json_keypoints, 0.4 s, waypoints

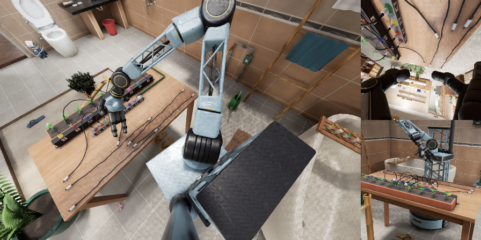R 522 289 231, 4 67 -74, -97 -14 -17, 48, tips 0 -37 158, 30 124 157, 0 34 160, -30 124 158. Base. Camera -8 163 829, 39 -30 -87, -61 -79 0
{"arm": {"points": [517.1, 208.8, 319.9, 554.6, 293.9, 236.8, 488.5, 284.4, 224.9], "thumb": [0.0, -36.7, 157.7], "index": [30.3, 124.2, 157.3], "middle": [0.0, 34.4, 159.8], "ring": [-30.3, 123.8, 157.8]}, "base": [0.0, 0.0, 0.000]}

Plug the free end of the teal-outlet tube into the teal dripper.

{"arm": {"points": [506.4, 285.1, 252.6, 516.1, 344.3, 143.2, 458.3, 308.2, 139.8], "thumb": [0.0, -36.7, 157.6], "index": [30.3, 124.4, 157.1], "middle": [0.0, 34.3, 159.9], "ring": [-30.3, 124.2, 157.5]}}
